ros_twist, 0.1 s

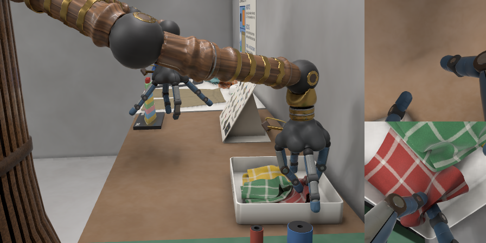R 835 -217 77, 5 0 -100, 100 0 5, 1, tips 0 -9 180, 116 0 177, 0 12 182, -116 0 177. L 470 235 174, 0 0 -100, -34 94 0, 70, tips 0 45 179, 144 0 159, 0 -45 179, -146 0 158. Base. Camera 589 -1220 522, -5 97 -26, 100 5 -4

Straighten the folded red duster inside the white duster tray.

right_twist: {linear: {x: 0.002, y: -0.003, z: 0.016}, angular: {x: 0.00, y: 0.00, z: 0.00}}
right_gripper: {position: 0.000}
right_thumb: {thumb_x: 0.000, thumb_y: 0.000, thumb_z: 0.000}
right_index: {index_x: 0.000, index_y: 0.000, index_z: 0.000}
right_middle: {middle_x: 0.000, middle_y: 0.000, middle_z: 0.000}
right_ring: {ring_x: 0.000, ring_y: 0.000, ring_z: 0.000}
left_twist: {linear: {x: 0.000, y: 0.000, z: 0.000}, angular: {x: 0.00, y: 0.00, z: 0.00}}
left_gripper: {position: 0.070}
left_thumb: {thumb_x: 0.000, thumb_y: 0.000, thumb_z: 0.000}
left_index: {index_x: 0.000, index_y: 0.000, index_z: 0.000}
left_middle: {middle_x: 0.000, middle_y: 0.000, middle_z: 0.000}
left_ring: {ring_x: 0.000, ring_y: 0.000, ring_z: 0.000}
cmd_vel: {linear: {x: 0.000, y: 0.000}, angular: {z: 0.00}}
